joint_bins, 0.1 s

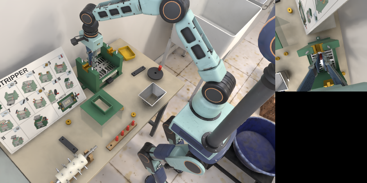R joints -5 44 17 76 -13 62 -66, 600 162 910, 0 0 -100, 100 0 0, 11. Torso joints 319. Base. Camera -7 683 1749, 31 -52 -80, -75 -64 13

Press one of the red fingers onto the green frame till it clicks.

128 129 128 128 128 126 128 0 128 128 128 128
